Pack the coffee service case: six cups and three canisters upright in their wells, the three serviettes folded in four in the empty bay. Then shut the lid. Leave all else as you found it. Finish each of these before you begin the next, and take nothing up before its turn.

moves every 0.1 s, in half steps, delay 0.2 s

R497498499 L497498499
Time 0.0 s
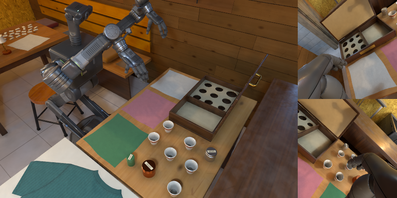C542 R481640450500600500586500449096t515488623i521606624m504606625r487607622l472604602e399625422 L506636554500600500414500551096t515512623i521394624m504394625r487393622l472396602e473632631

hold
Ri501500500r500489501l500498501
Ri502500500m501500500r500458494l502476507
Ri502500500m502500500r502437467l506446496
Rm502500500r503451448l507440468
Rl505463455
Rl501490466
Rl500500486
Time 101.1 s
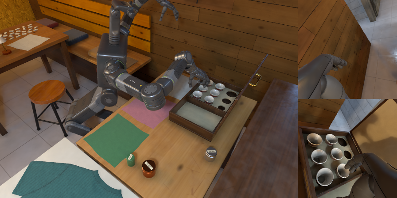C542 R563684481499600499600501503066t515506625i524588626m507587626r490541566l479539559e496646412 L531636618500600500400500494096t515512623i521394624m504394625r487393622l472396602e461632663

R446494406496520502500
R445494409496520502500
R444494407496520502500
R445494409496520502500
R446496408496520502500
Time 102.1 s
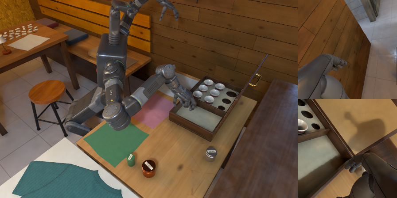C542 R536682433496600494594502467066t515506625i524588626m507587626r490541566l479539559e455658395 L531636618500600500400500494096t515512623i521394624m504394625r487393622l472396602e461632663

R446494408496520502500e431530500
R446494408496520502500e435532503
R446496408496520502500e437530508
R446494408496520502500e444526512
R446496408495520503500e448526512
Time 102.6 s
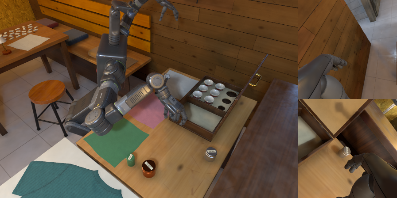C542 R524681412494600492588502453066t515506625i524588626m507587626r490541566l479539559e440664396 L531637618500600500400500494096t515512623i521394624m504394625r487393622l472396602e461632663

R447496410495520503500e454522511
R447496410496520502500e457516512
R451496417496520502500e463512511
R459500429496522500500e474512510
R462508441496518500500
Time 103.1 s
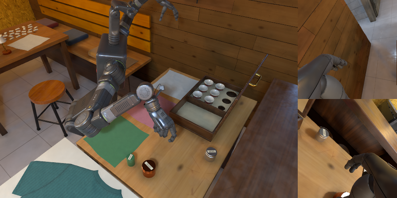C542 R509680387491599491578501437066t515506625i524588626m507587626r490541566l479539559e425671399 L531636618500600500400500494096t515512623i521394624m504394625r487393622l472396602e461632663

R463520447496510502500
R466528452
R471532463
R477532476
R482530482e477516513
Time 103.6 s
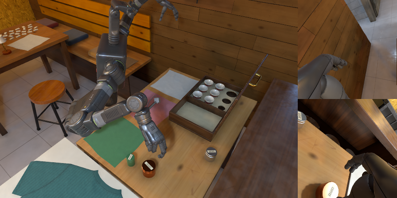C542 R500684373489599490571500429066t515506625i524588626m507587626r490541566l479539559e419673402 L531636618500600500400500494096t515512623i521394624m504394625r487393622l472396602e461632663

R488526488e483514511
R492520493e488510508
R494512496e494508505
Re495502503
hold
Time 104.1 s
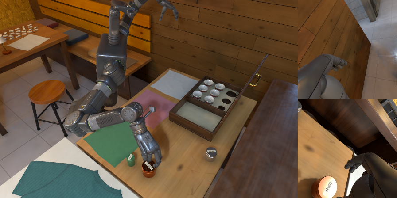C542 R495691368489599489571500429066t515506625i524588626m507587626r490541566l479539559e413676405 L530636618500600500400500494096t515512623i521394624m504394625r487393622l472396602e461632663

hold
hold
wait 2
R504500503
hold
hold
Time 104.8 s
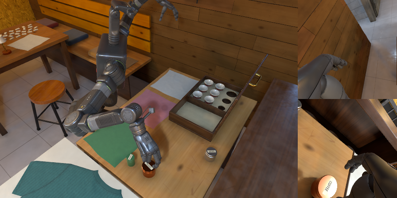C542 R495692368489599489571500429066t515506625i524588626m507587626r490541566l479539559e413676405 L530636618500600500400500494096t515512623i521394624m504394625r487393622l472396602e461632663

hold
R502510504t500494500i499506500m500506500
R501522506
R499538507e489514510
R499548507
R500552504
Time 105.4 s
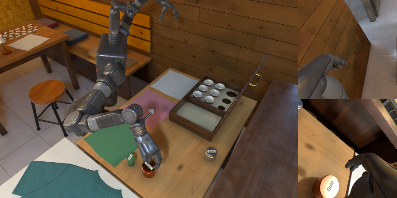C542 R495695368489599489571500429075t515502625i524592626m507592626r490541566l479539559e412676405 L530636618500600500400500494096t515512623i521394624m504394625r487393622l472396602e461632663

R500552504
R502544504e491514509
R501538502
R500528500
R500518500
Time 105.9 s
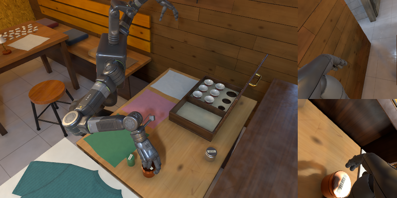C542 R495708369489599489571500429078t515500625i523593626m507593626r490541566l479539559e408680408 L530636618500600500400500494096t515512623i521394624m504394625r487393622l472396602e461632663

R501510502
hold
hold
hold
Rt500504500i500496500m500495500
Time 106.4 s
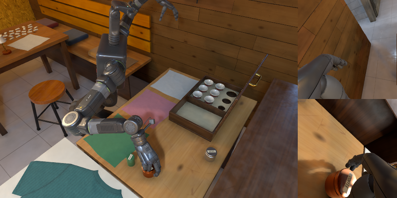C542 R495712369489599489571500429078t515500625i523593626m507593626r490541566l479539559e407680409 L530636618500600500400500494096t515512623i521394624m504394625r487393622l472396602e461632663

Rt500510500i500490500m500489500
Rt500510500i500489500m500489500
Rt500508500i500497500m500495500
Rt500498500
Rt500502500i500499500m500497499
Rt500507500i500496500m500495499r500500497l500501498
Rt500511500i500494500m500494499l501500497
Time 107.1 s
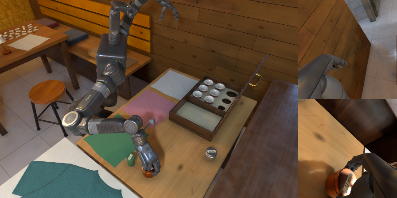C542 R495712369489599489571500429060t515508625i523584626m507583625r490541566l479539559e407680409 L530636618500600500400500494096t515512623i521394624m504394625r487393622l472396602e461632663

Rr500500497l501501497
Rt500511499i500494499m499492499r500500497l501501498
Rl500500498
Rr500500497l500500498
Rt501511499i500496500m500494499l500500498
R500496500r500500497l500501498
R500486500
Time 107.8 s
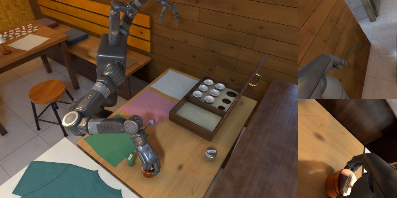C542 R495712369489599489571500429058t515509625i524582625m506582625r491540560l479540554e407680409 L530636618500600500400500494096t515512623i521394624m504394625r487393622l472396602e461632663

R501474502i499495500r499501498l500501498
R503458501e508496494
R504444503e515496490
R503430501r500501499l500501499e516490488
R503420505e519482484
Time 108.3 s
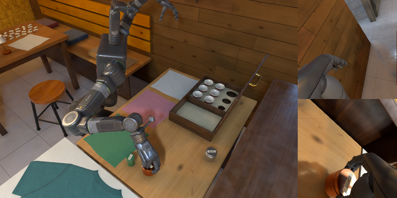C542 R495706369489599489571500429058t516509624i523582626m506582625r490541557l478541552e408679408 L530636617500600500400500494096t515512623i521394624m504394625r487393622l472396602e461632663

R514412515e532478478
R527416533e547476473
R548432552500492500500e547476473
R560462569500484500500e549478476
R566482577500480500500t499511500r500501499e546482480
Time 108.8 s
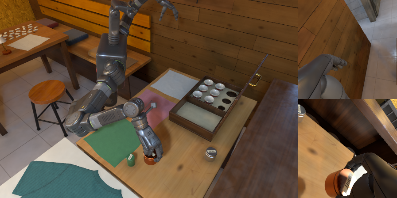C542 R500686375490599489572500431058t516509624i523582626m506582625r490542556l478542551e417674402 L530636617500600500400500494096t515512623i521394624m504394625r487393622l472396602e461632663

R571490581500482500500e552480479
R570494579500484500500e557476481
R570496579501484502500e562474481
R568494580500484500500e565472484
R568494580500484500500
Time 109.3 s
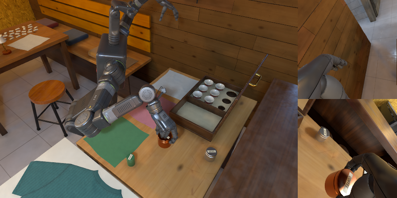C542 R515684393491599487581500441058t515509625i523582626m506582625r490543556l478542551e428670398 L531636618500600500400500494096t515512623i521394624m504394625r487393622l472396602e461632663

R571494581502484499500
R570492579502484499500
R568494580500484500500
R568494580500484500500
R570494579500482500500
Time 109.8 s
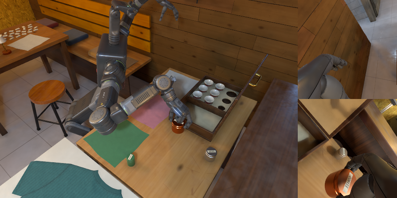C542 R533683412493599487588500453058t515509625i523582626m506582625r490543556l478542551e446662395 L531636618500600500400500494096t515512623i521394624m504394625r487393622l472396602e461632663

R570494579499482498500
R570494579499482498500
R571494577502482499500e582468522
R570494575502482499500
R569492573499484498500
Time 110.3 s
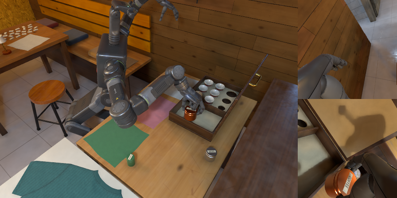C542 R553682435495599486595501469058t515509625i523582626m506582625r490543556l478542551e472653399 L531636618500600500400500494096t515512623i521394624m504394625r487393622l472396602e461632663

R570498575499484498500
R573494573501484497500
R575496572502486499500
R574496571500488500500e572480552
R573496569499490498500
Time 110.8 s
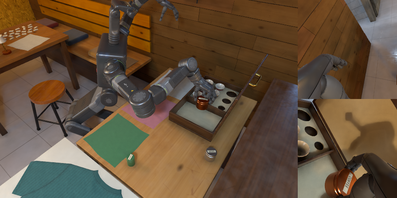C542 R571682453497599485598500482058t515509625i523582626m506582625r490543556l478542551e493648410 L531637618500600500400500494096t515512623i521394624m504394625r487393622l472396602e461632663

R573496569499490498500
R575496568501490497500
R577498567501490497500
R580498563499490498500
R579500562500490500500
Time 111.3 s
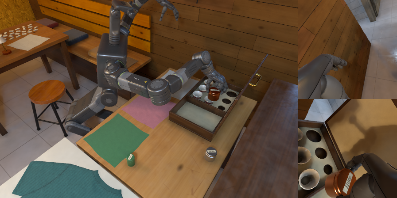C542 R589682469498599485600500490058t515509625i523582626m506582625r490543556l478542551e507645422 L531636618500600500400500494096t515512623i521394624m504394625r487393622l472396602e461632663

R582500563500488500500
R582500563501488497500
R579498562501488497500
R577498558501490497500
R571502554499488498500
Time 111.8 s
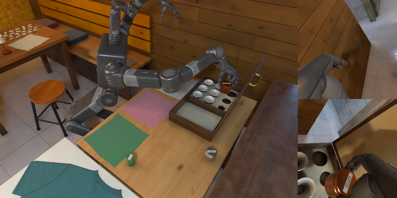C542 R610683485499599485600501500058t515509625i523582626m506582625r490543556l478542551e521645443 L531637618500600500400500494096t515512623i521394624m504394625r487393622l472396602e461632663

R563508547499488498500
R551522537
R536538525
R520548513
R509548505
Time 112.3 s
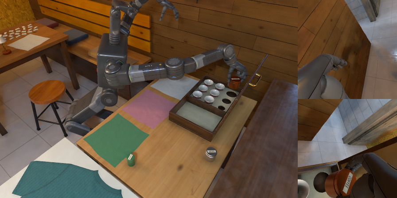C542 R627688499500599485600501508058t515509625i523582626m506582625r490543556l478542551e529648477 L531637618500600500400500494096t515512623i521394624m504394625r487393622l472396602e461632663

R503540496
R498532496
R496524497
R495516498
R495508498
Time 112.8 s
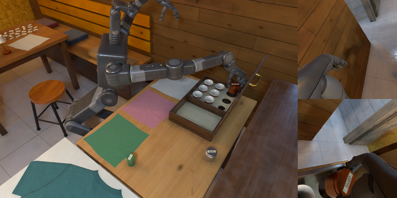C542 R629698500501599485600500508058t515509625i523582626m506582625r490543556l478542551e529654480 L531636618500600500400500494096t515512623i521394624m504394625r487393622l472396602e461632663

hold
hold
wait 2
R493502499500498500500
R491508500502496499500
R490514498
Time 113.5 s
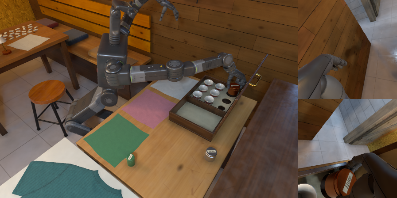C542 R629700500501599485600500509058t515509625i523582626m506582625r490543556l478542551e530655478 L531637618500600500400500494096t515512623i521394624m504394625r487393622l472396602e461632663

R494514496
R495516498
R496518497
R496518497
R496516497
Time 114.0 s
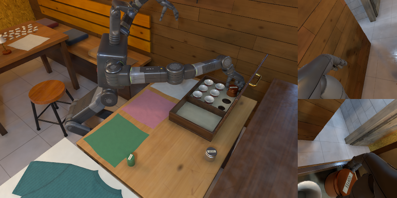C542 R628705500502599485600500510058t515509625i523582626m506582625r490543556l478542551e530657475 L531637618500600500400500494096t515512623i521394624m504394625r487393622l472396602e461632663

R496512497
R496512497
R496512497
hold
hold
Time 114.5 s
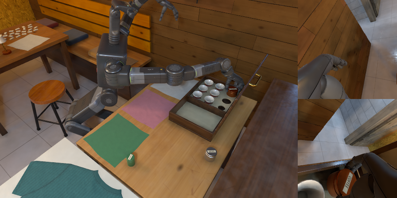C542 R628707500503599485599498510058t515509625i523582626m506581625r490543556l478542551e530658474 L530636618500600500400500494096t515512623i521394624m504394625r487393622l472396602e461632663

hold
R496508497
hold
hold
hold
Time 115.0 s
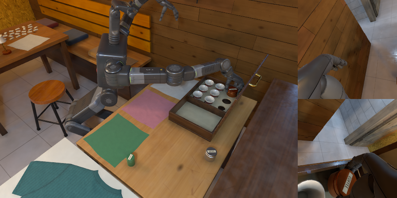C542 R628707500503599486600498510058t515508625i523582626m506581625r490543556l478542551e530659474 L531637618500600500400500494096t515512623i521394624m504394625r487393622l472396602e461632663

Ri500496500m501496500
R495502498t500506500i500498500m500498500
R493498499t500499500i501500500m500500499
R493494499i500501500m500501500
R491492500499500503500t500498500i500502500m500502500
R491492500t500498500i500503500m500502500
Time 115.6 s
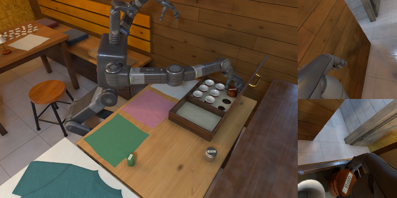C542 R628707499502599485600499510060t515507625i522582626m506582625r490543556l478542551e530658473 L531637618500600500400500494096t515512623i521394624m504394625r487393622l472396602e461632663

Rt500497500i500503500m500502500
Rt500499500
R496494497t500501500
R496492497m499499499
R496488497
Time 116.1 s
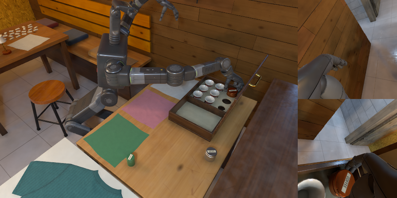C542 R627707500502599485600500510067t515505625i523586626m506587626r490543556l478542551e530658473 L531636618500600500400500494096t515512623i521394624m504394625r487393622l472396602e461632663

R496482497
R496476497m500499500
R499470498i500501500m501502501r500499502l500499501
R499466498i501502500m501503501r500498506l501498505
R497466499r500499504l500499503
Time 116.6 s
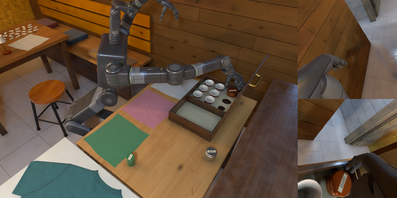C542 R627703500502599485600500510065t515506625i523587626m506585625r490543556l478542551e529656472 L531636618500600500400500494096t515512623i521394624m504394625r487393622l472396602e461632663

R497470499r500499503l501498505
Rr500499505l500499504
Rt500499500
R496498497r500501503l500500502
Rr500500502
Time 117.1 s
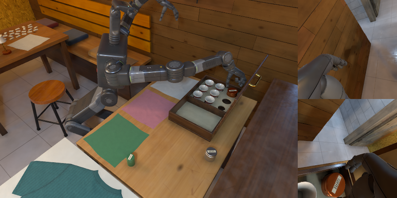C542 R627697500502599485600500510068t515506625i524588626m506588626r490540564l478539558e529653474 L531637618500600500400500494096t515512623i521394624m504394625r487393622l472396602e461632663

Rl501500501
R495492498t500498500i500501500m500499500
R492482497t500503500i500499500m500497500r500500499
R487468495t500500499m500499500r499500500
R480456496i500500499m500499500
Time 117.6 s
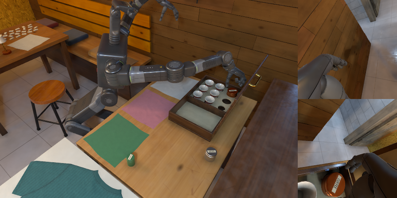C542 R627696500502599485600500510069t515504625i524589626m506588626r490540566l479539559e529653474 L531637618500600500400500494096t515512623i521394624m504394625r487393622l472396602e461632663

R470450488500502500500t500505500i500497500m500497500r500500499l500500499
R454450478500504500500t500501500i500499500m500501500r501500500l500499500
R438460459500508500500
R425476445498510501500i500501500m500502500r500500501l500500501
R420488437498514501500
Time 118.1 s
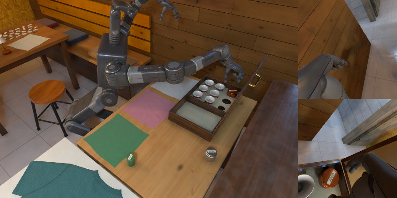C542 R618685496502599484600499507064t515507624i523586625m506587626r491540566l479539559e526646458 L531637618500600500400500494096t515512623i521394624m504394625r487393622l472396602e461632663

R417492434499514503500
R417492434499514503500
R414490433499514503500
R417492434498514501500
R418492433498514501500
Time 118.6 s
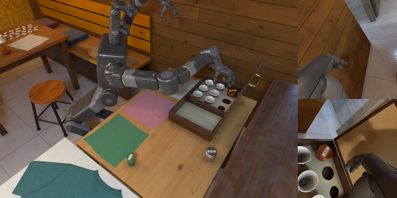C542 R597682480500599483600500495065t515507624i523587625m506587626r490540566l479539560e516643434 L531636618500600500400500494096t515512623i521394624m504394625r487393622l472396602e461632663

R419492430498514501500
R421492429499516503500
R424492426497516504500
R427494422497516504500
R430496421498516501500
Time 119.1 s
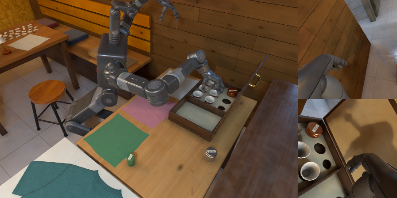C542 R579681464498598482599499484065t515507624i523587625m506587626r490540566l478539560e504644420 L531636618500600500400500494096t515512623i521394624m504394625r487393622l472396602e461632663

R433496417498516501500
R436496413499514503500
R440496413499514503500
R446498411498516501500
R450498406498516501500
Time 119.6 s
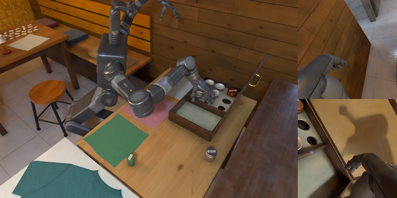C542 R563680443494598481596500471065t515507624i523587625m506587626r490540566l478539560e487647406 L531636618500600500400500494096t515512623i521394624m504394625r487393622l472396602e461632663

R454500405498516501500
R458500405498516501500
R464502402498518501500
R476504400498520501500
R494508401498518501500
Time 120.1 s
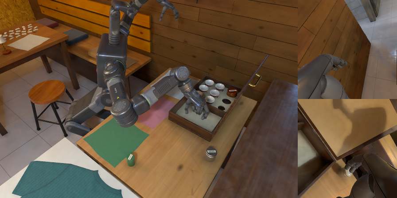C542 R550681417491598481590500456065t515507624i523587625m506587626r490540566l478539560e467654397 L531636618500600500400500494096t515512623i521394624m504394625r487393622l472396602e461632663

R520512408
R542514422
R559516438
R563514456e542484509
R561514466e545482509
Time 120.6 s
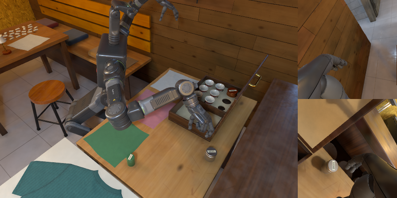C542 R556684395489598482586500449065t515507624i523587625m506587626r490540566l478539560e466655397 L531636618500600500400500494096t515512623i521394624m504394625r487393622l472396602e461632663

R556514473499500498500
R545522478
R533526486
R516530492
R505528497
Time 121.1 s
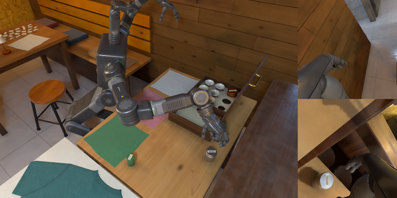C542 R569690388488598481586501449065t515507624i523587625m506587626r490540566l478539560e475653400 L531636618500600500400500494096t515512623i521394624m504394625r487393622l472396602e461632663

R500520500
R498512501
R498504501
hold
hold
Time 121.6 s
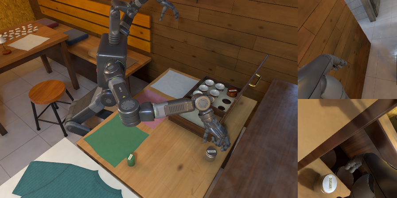C542 R569695387489598481586500449065t515507624i523587625m506587626r490540566l478539560e475654400 L531636618500600500400500494096t515512623i521394624m504394625r487393622l472396602e461632663

hold
hold
hold
R496496502
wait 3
R499506503
R501518502
R502532504
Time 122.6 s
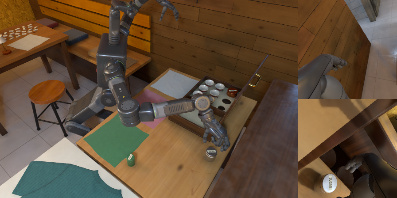C542 R569695387489598481586500449065t515507624i523587625m506587626r490540566l478539560e475654400 L531636618500600500400500494096t515512623i521394624m504394625r487393622l472396602e461632663

R502540504
R502544504
R499544503
R498536501
R498530501
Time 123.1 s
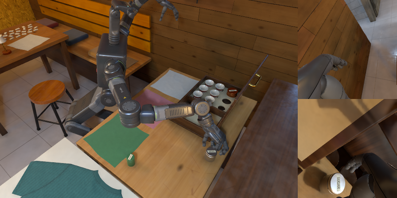C542 R570704388489598481586500449065t515507624i523587625m506587626r490540566l478539560e475656400 L531636618500600500400500494096t515512623i521394624m504394625r487393622l472396602e461632663

R498522501
R498516501
R498506501
hold
R498498501
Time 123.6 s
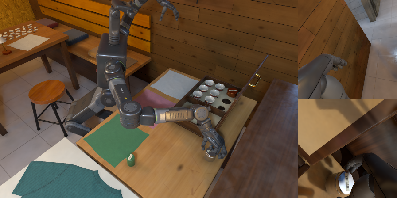C542 R570711388489598481586500449065t515507624i523587625m506587626r490540566l478539560e475657400 L531636618500600500400500494096t515512623i521394624m504394625r487393622l472396602e461632663

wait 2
Rt500506500i500495500m500494500
Rt500512500i500489500m500489500
Rt500504500i500499500m500499499
Rt501508500i500497500m500497499r500501498l500500498
Rt501512499i500495500m500495499r500500497l501500497
Ri500493499r500500497
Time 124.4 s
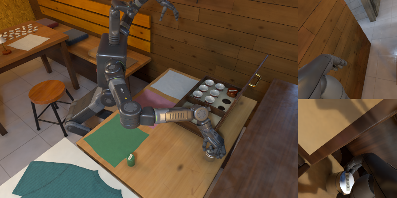C542 R570711388489598481586500449050t515514624i524580626m506580625r490540566l478539560e475657400 L531636618500600500400500494096t515512623i521394624m504394625r487393622l472396602e461632663

Rt500510498i500493499m500494499r500500497l501501497
Rt500511498m500494499r500500497
Rr500500497l500500498
Rr500500497l500500498
Rl500500498
